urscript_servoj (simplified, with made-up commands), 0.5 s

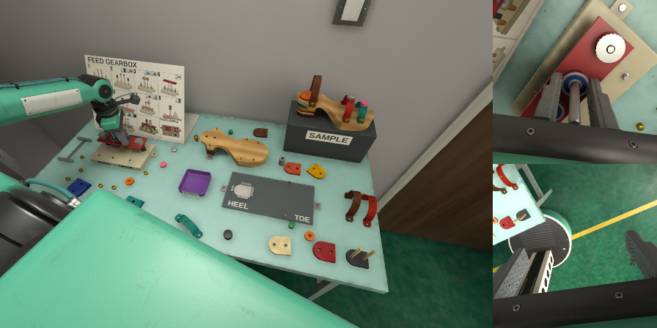R joints 147 61 -120 97 -62 108 -147, 493 -417 520, 0 0 -100, 0 -100 0, 110. L joints 7 88 -29 85 90 -68 -52, 431 692 72, 0 0 -100, -74 -67 0, 29. Torso joints 675. Base. Head 27 52. Camera 115 29 660, 55 28 -79, 46 -89 0
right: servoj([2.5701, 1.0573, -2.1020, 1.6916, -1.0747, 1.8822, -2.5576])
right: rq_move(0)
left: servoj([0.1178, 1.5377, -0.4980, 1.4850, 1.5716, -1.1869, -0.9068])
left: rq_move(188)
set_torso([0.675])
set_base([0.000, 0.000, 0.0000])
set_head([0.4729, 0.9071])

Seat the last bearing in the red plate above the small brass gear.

right: servoj([2.5739, 1.0593, -2.1009, 1.6905, -1.0738, 1.8866, -2.5588])
left: servoj([0.1052, 1.5632, -0.5081, 1.5101, 1.5879, -1.1635, -0.8927])
left: rq_move(252)
set_base([0.000, 0.000, 0.0003])
set_head([0.4717, 0.9071])
